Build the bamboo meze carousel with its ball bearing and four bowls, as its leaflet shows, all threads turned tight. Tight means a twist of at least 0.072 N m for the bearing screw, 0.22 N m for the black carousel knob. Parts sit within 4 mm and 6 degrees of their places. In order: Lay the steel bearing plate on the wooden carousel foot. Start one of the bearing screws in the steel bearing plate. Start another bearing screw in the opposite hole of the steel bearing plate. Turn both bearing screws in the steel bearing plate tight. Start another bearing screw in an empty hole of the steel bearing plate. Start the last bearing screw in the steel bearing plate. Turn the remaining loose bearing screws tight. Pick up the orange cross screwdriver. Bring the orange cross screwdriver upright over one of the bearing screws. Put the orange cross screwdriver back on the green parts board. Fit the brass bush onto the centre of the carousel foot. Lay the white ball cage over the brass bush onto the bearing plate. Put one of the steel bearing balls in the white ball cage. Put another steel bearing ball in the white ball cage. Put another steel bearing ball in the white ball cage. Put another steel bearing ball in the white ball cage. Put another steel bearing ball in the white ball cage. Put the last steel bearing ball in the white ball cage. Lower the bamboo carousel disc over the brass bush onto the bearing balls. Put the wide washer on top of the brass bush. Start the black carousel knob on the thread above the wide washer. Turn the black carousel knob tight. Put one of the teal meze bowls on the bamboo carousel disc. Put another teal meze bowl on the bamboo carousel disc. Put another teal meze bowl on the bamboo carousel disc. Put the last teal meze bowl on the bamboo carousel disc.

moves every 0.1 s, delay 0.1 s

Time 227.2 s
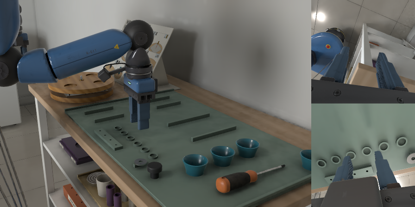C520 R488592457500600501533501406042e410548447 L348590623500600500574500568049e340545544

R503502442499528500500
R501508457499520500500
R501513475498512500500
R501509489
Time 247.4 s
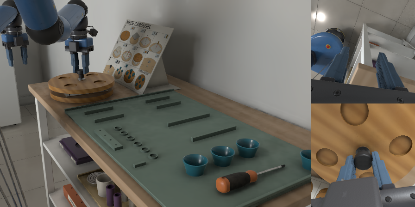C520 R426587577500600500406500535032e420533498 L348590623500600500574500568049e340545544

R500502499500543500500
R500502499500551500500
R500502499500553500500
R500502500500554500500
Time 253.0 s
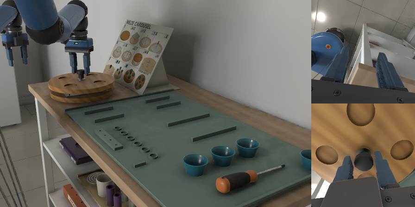C520 R425587578500600500600500497041e420533498 L348590623500600500574500568049e340545544

R500499500500447500500
R500500500500447500500
R500500500500447500500
R500500500500447500500
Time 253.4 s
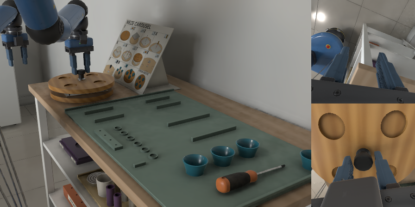C520 R425587577500600500570500571041e420533498 L348590623500600500574500568049e340545544

R500500500500447500500
R500500500500447500500
R500499500500447500500
R500499500501447500500
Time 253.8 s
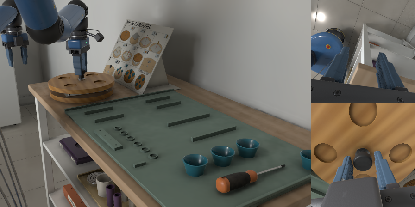C520 R425587578500600500495500600041e420533498 L348590623500600500574500568049e340545544

R500500499501447500500
R500500499500447500500
R500499500500447500500
R500500500500451500500
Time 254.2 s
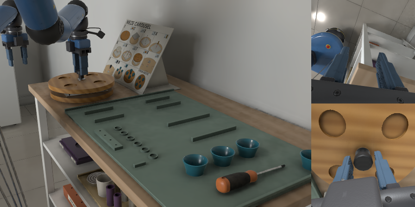C520 R425587577500600500423500564041e420533498 L348590623500600500574500568049e340545544

R500500500500470500500
hold
hold
R500500500500500500460
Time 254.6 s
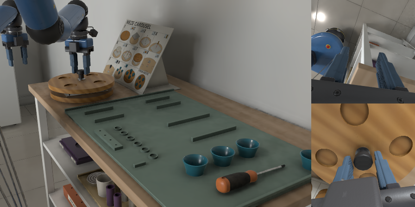C520 R425587578500600500405500532041e420533498 L348590623500600500574500568049e340545544

hold
hold
hold
hold
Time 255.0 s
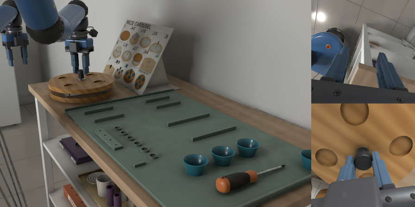C520 R426587578500600500405500532032e420533498 L348590623500600500574500568049e340545544

hold
R500499499500504500500
R500499499500523500500
R500499499500543500500
R499499500500551500500
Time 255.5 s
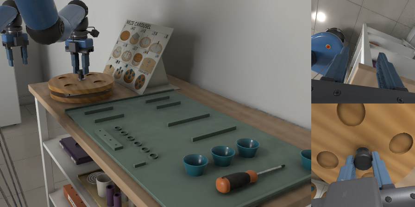C520 R426587578500600500416500554032e420533498 L348590623500600500574500568049e340545544

R499499500500553500500
R499499500500553500500
R499499500500553500500
R499499500500553500500
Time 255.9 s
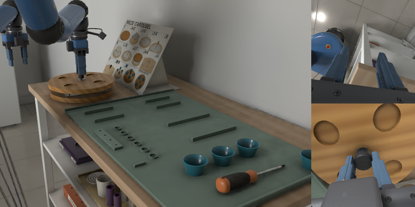C520 R426587577500600500482500598032e420533498 L348590623500600500574500568049e340545544

R499499500500553500500
R499499501500553500500
R499499501500553500500
R499499501500553500500
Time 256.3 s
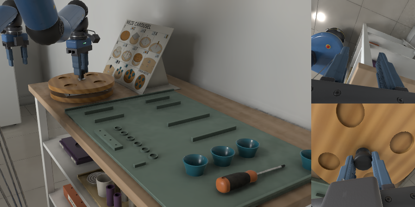C520 R426587577500600500560500580032e420533497 L348590622500600500574500568049e340545544

R499499501500553500500
R499499501500553500500
R499499501500553500500
R500499502500554500500
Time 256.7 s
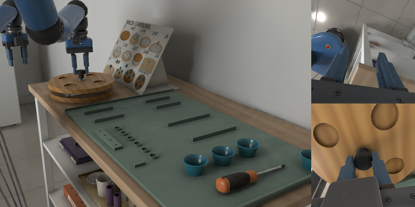C520 R425587577500600500599500511032e420533498 L348590623500600500574500568049e340545544

R500499502500553500500
R500499502501553500500
R500499502501553500500
R500499501501553500500
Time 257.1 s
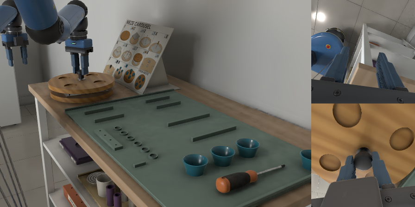C520 R425587577500600499575500434032e420533498 L348590622500600500574500568049e340545544

R501499501501554500500
R501499501500554500500
R501498501500553499500
R501498501500553499500
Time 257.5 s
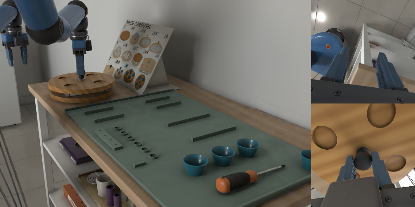C520 R425587577500600500492500400032e420533498 L348590623500600500574500568049e340545544

R501498501500553500500
R501498500500553500500
R501498500500553500500
R501498500500553500500
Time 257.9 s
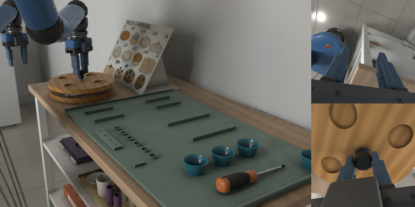C520 R425587577500600500429500430032e420533498 L348590623500600500574500568049e340545544

R500498500500549499510
R500498500500531499509
hold
hold
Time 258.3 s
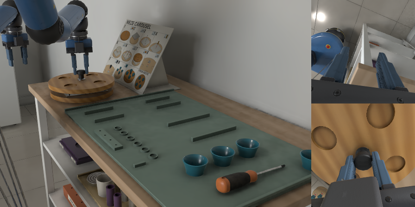C520 R425587578500600500402500481036e420533498 L348590623500600500574500568049e340545544

R500500499500500500500
hold
R500500499
hold
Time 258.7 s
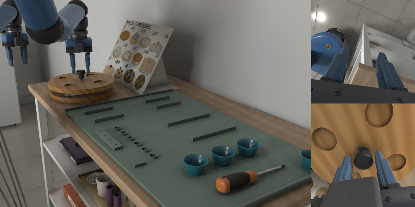C520 R425587577500600500402500481041e420533498 L348590623500600500574500568049e340545544

hold
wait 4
R500501500
hold
hold
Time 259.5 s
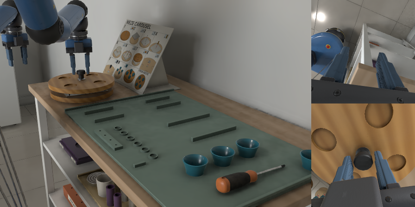C520 R425587577500600500402500481041e420533498 L348590623500600500574500568049e340545544

hold
R500499499500477500500
R500499499500454500500
R500500500500448500500
R500500500500447500500
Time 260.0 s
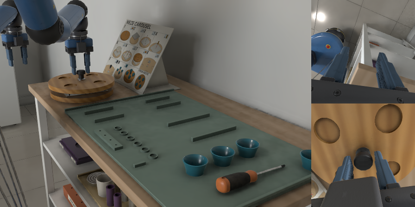C520 R425587577500600500420500440041e420533498 L348590623500600500574500568049e340545544

R500500500500447500500
R500500500500447500500
R500499500500447500500
R500499500500447500500
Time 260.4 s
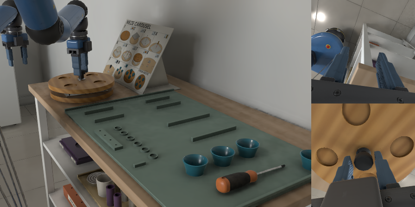C520 R425587577500600500500500400041e420533498 L348590623500600500574500568049e340545544

R500500499500447500500
R500500499500447500500
R500500500500447500500
R500500500500447500500
